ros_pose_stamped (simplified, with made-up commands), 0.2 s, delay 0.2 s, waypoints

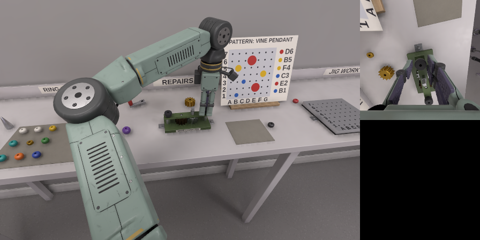R 738 -96 73, 0 0 -100, -100 8 0, 35. Camera 241 -1 444, 75 0 -66, -1 -100 0
pose: {position: {x: 0.7375, y: -0.0955, z: 0.0733}, orientation: {x: -0.679, y: 0.735, z: 0.000, w: 0.001}}
gripper: {position: 0.0349}

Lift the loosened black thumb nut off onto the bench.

pose: {position: {x: 0.7372, y: -0.0960, z: 0.0730}, orientation: {x: -0.275, y: 0.961, z: 0.000, w: 0.000}}
